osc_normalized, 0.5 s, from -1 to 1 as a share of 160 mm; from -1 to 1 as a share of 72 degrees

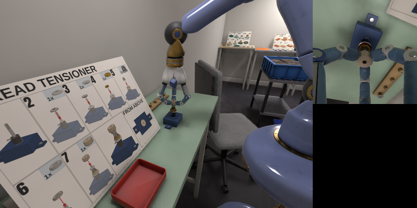R 461 -128 84, 0 0 -100, 87 -49 0, 20, tips 0 -19 132, 15 9 132, -16 9 132. Base. Camera 438 436 357, 14 -89 -44, -99 -15 -1

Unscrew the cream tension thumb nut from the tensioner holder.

[-0.001, 0.002, 0.002, 0.002, -0.001, 0.801, 0.93, 0.000, 0.000, 0.000, 0.000, 0.000, 0.000, 0.000, 0.000, 0.000, 0.000, 0.000, 0.000]
